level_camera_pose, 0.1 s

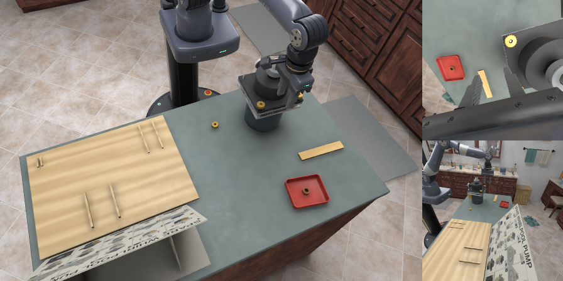R 238 675 599, 0 100 0, -37 0 93, 42. Base. Camera 1782, 3 83 55, 100 -3 0
R559669400500600500463500593042 B500500500

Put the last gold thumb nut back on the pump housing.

R543670398500600500436500577042
